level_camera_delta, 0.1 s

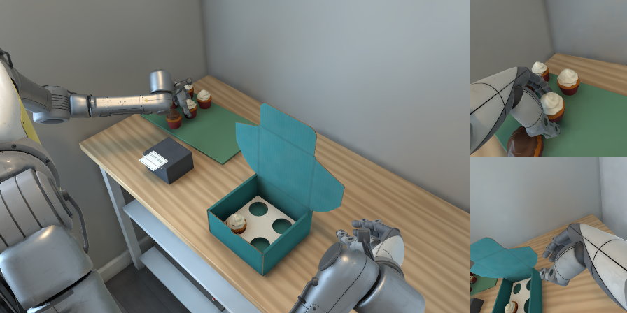R 202 655 493, -43 52 73, 90 14 42, 22, tips 15 32 134, 25 69 135, 6 70 135, -11 70 131. L -207 915 1283, 33 94 6, 20 0 -98, 69, tips 12 -9 134, 26 -94 136, 7 -94 135, -11 -43 71. Base. Camera 966, -2 67 74, 100 3 0

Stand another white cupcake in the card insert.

R500500500500500500501t500500500i500499500m500500500r500500500 L500500500500500500496t501497500i500502500m500504500r500500499 B500500500
